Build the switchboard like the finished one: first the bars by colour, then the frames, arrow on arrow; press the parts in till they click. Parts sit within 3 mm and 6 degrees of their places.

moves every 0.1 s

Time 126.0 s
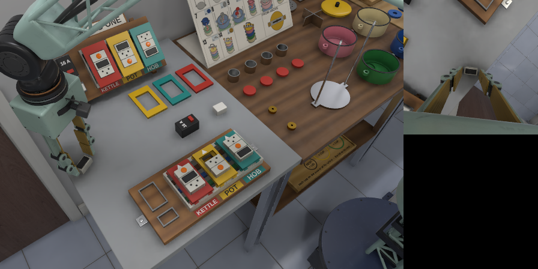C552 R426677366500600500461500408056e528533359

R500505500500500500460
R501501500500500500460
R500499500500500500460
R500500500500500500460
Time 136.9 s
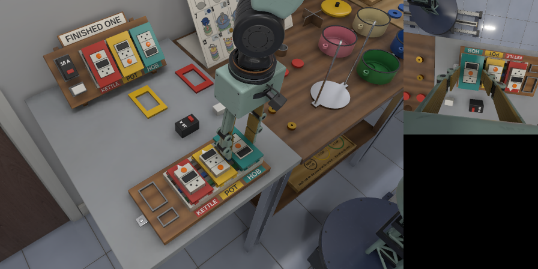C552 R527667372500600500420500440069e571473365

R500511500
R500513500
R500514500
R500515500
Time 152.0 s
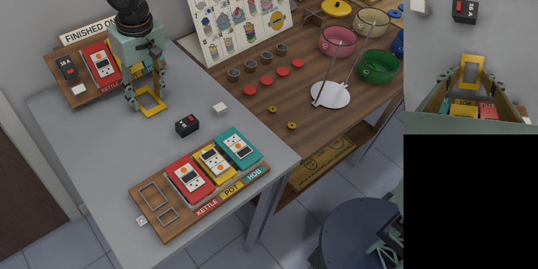C552 R463680424500600499420499440069e544514395

R507478492
R518471478
R529471463
R536476453
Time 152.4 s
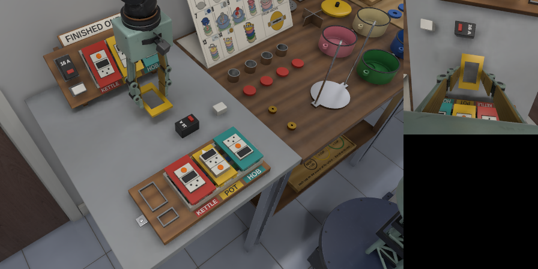C552 R468671418498600500420498440069e551502389

R538481451
R539486450
R540488450499500497500
R540490449
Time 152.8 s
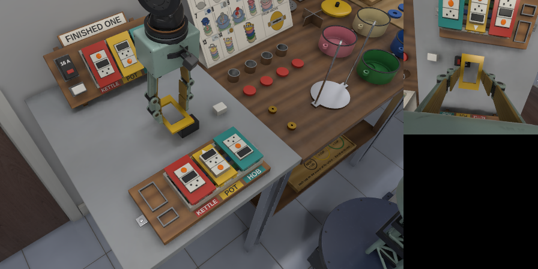C552 R486663394498600501420499440069e559486376

R540492449
R540494449
R539496450
R536500453
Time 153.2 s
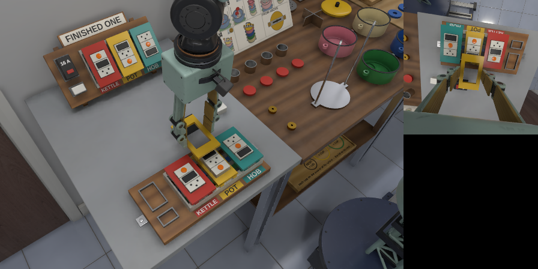C552 R502660373498600501420499440069e567476363

R531504460
R521509473
R511511486
R503509495
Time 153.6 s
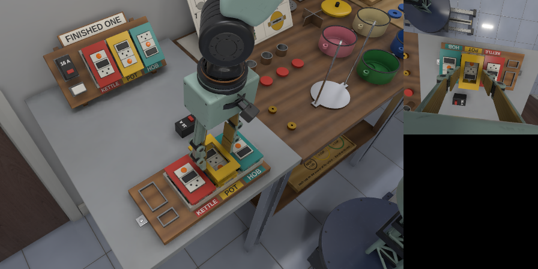C552 R512663361499600501420500440069e568474356

hold
hold
R500500500
hold
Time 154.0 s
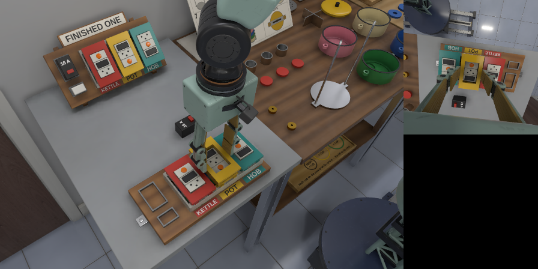C552 R512664361500600500420500440069e567475356

R500502500
R500503499
R500504499
R501503499
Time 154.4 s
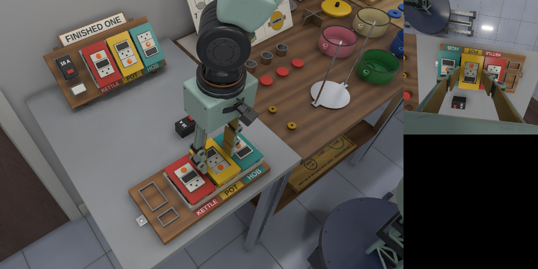C552 R512665360500600500420500440069e567476356

R500504500
R500505500
R500504500
hold
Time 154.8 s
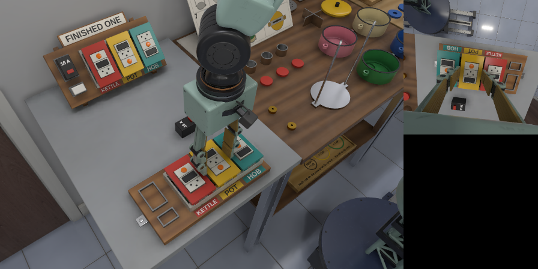C552 R512667360500600500420500440069e565477356

hold
hold
R500500500500500500510
R500500500500500500506
hold
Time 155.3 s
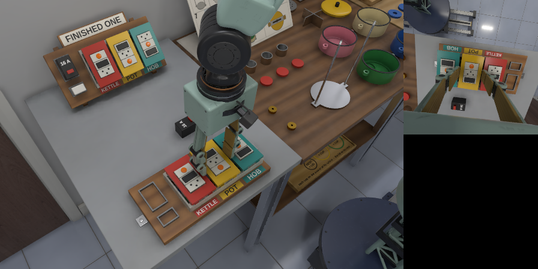C552 R512667360500600500420500440079e565477356

hold
R500499500
R500497500
R500496500
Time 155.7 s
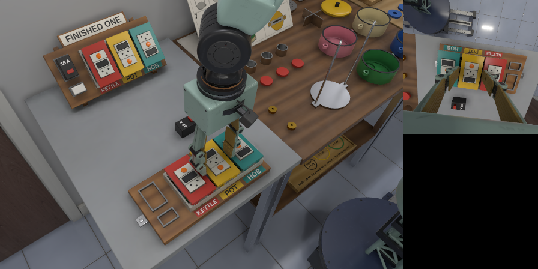C552 R512666360500600500420500440075e566476356

R500496500
R500497501
R499498501
hold
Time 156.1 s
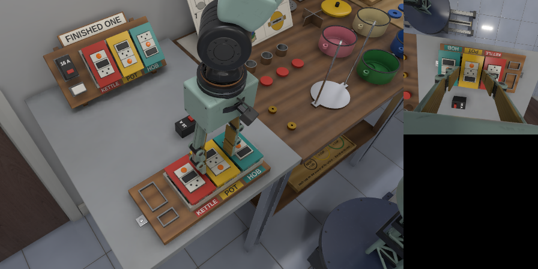C552 R512665361500600500420500440075e567476356

hold
hold
R500500500500500500475
hold
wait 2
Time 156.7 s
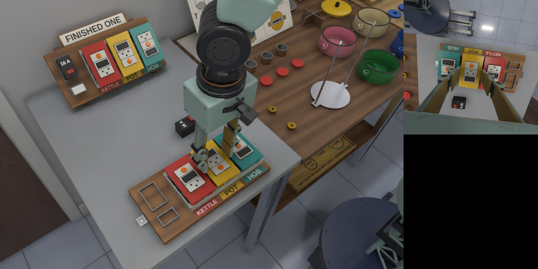C552 R512665361500600500420500440058e567476356

hold
hold
R500503500
R500507500
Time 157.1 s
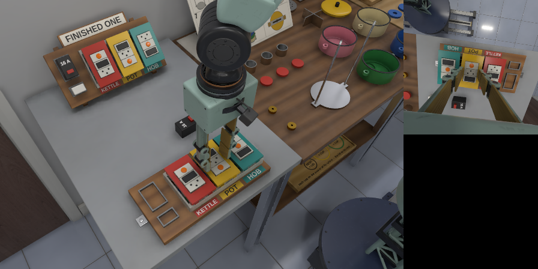C552 R512666361500600500420500440050e566476356

R500511500
R500513500
R500515500
R500515500
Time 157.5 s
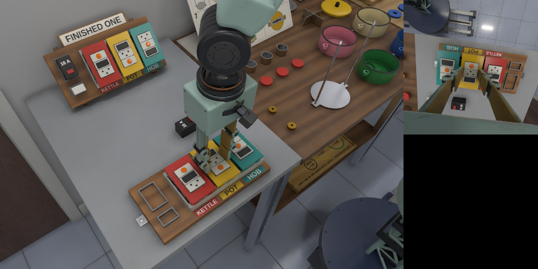C552 R512667360500600500420500440050e565477356

R500510500
R500501500
R500497500
R500496500
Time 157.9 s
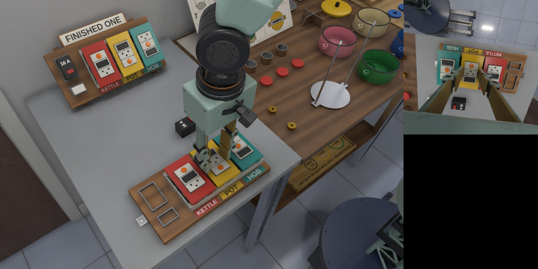C552 R512666360500600500420500440050e566477356

hold
hold
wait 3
R500499501
hold
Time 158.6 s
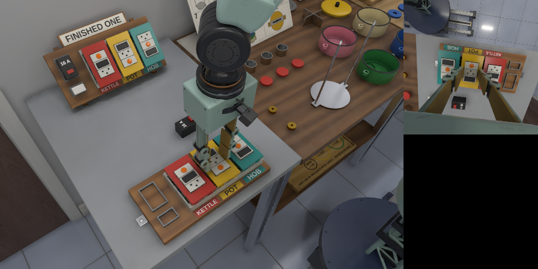C552 R512665361500600500420500440050e566476356

hold
hold
R497491505
R493483513
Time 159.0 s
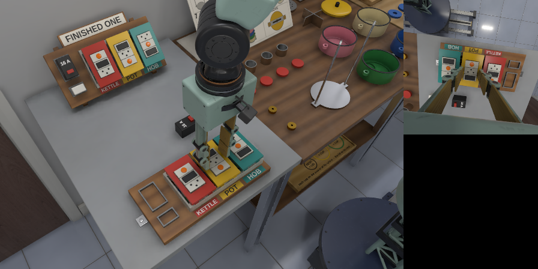C552 R511663362500600500420500440050e567475357

R484485531
R476496548500500500522
R471506557
R472511557
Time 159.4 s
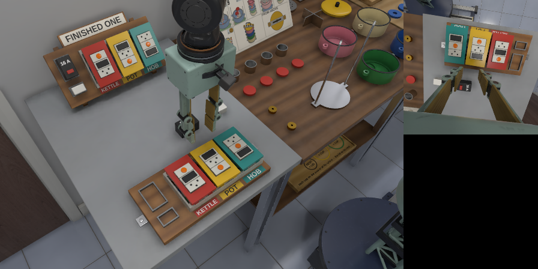C552 R503661378500600499420500440052e566477368

R474516551
R479520543
R487520527
R494517514
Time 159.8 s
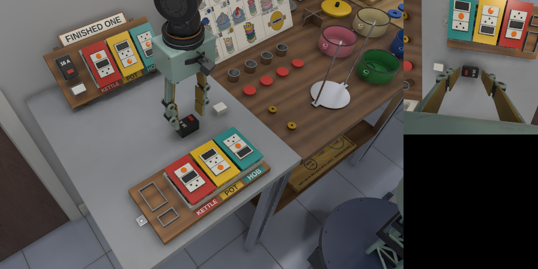C552 R494669397501600498420500440072e560487380

R498510504
R500504501
hold
hold
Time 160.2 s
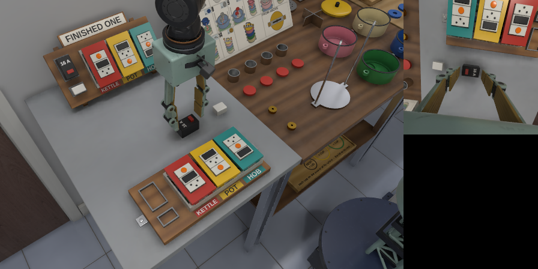C552 R494671397500600500420500440072e558489380

R500508499
R500515499
R500517500
R500511500
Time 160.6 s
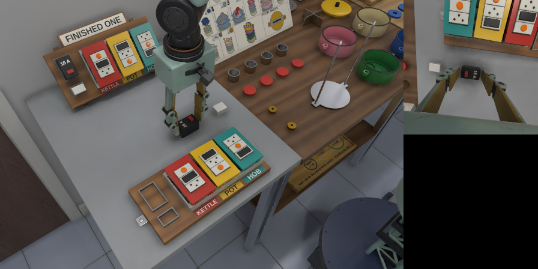C552 R494676397500600500420500440072e556492380

R500506500
R500503500501501500460
R501501500501501500460
R500500500500500500460
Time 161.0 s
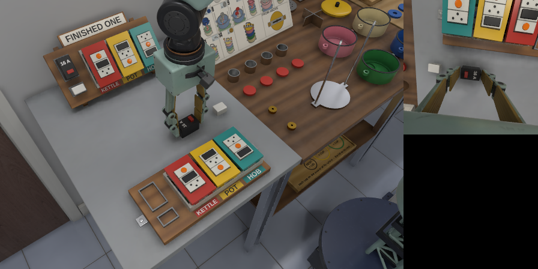C552 R494677397500600501420500441065e555493380

R500500500500500500460
R500500500500500500460
R500500500500500500490
R500498500500500500490
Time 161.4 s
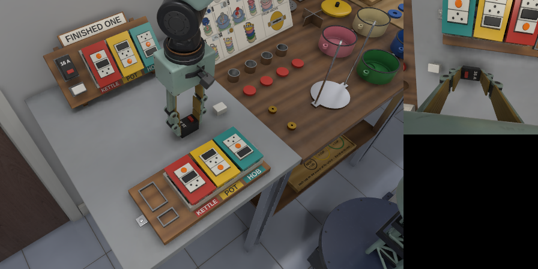C552 R494677397500600501420500441059e555493380

R500489499500500500490
R499478495500503500500
R495467484500513500500
R490463471500523500500
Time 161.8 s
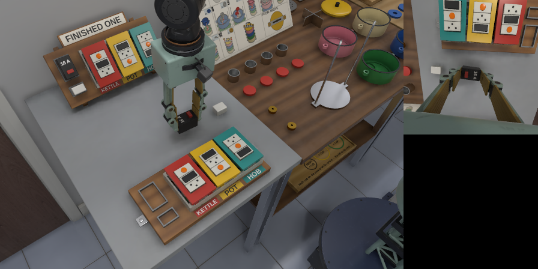C552 R493669394499600500415499447059e559487377

R487469461500530499500
R485479458499533499500
R485488459499535500500
R486491459499535500500
